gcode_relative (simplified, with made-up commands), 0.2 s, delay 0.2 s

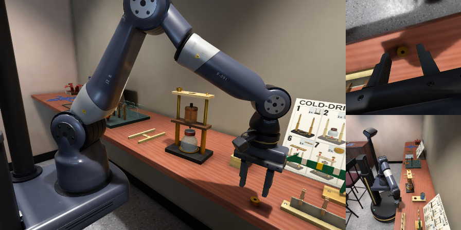R 312 -417 61, 0 1 -100, -3 100 1, 46. Base. Camera -145 -534 360, 72 64 -27, 67 -74 4

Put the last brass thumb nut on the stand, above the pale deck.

G91 G1 X2.2 Y-0.6 Z-3.4 A0.0 B0.0 C0.0 S37.7
